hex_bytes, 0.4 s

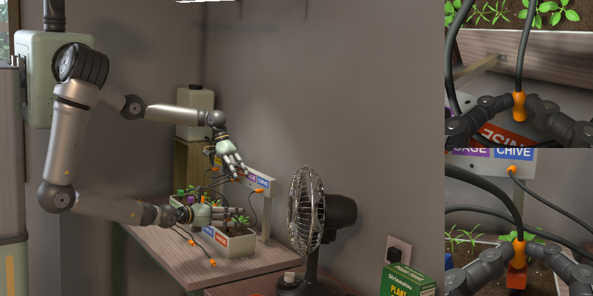R 44 604 1647, 82 12 56, 58 -15 -80, 7, tips 0 -13 144, 23 78 145, 0 12 145, -23 77 145. L 68 544 1878, 31 89 -33, -34 43 84, 7, tips 0 14 143, 23 -81 144, 0 -11 144, -23 -78 145. Base. Camera 751, 1 22 97, 100 -5 0

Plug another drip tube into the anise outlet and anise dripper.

7657E080080B7C4806FFF80080080080080080080080080080080080078381D7F980E7E67F6FFF800800800800800800800800800800800800800800800
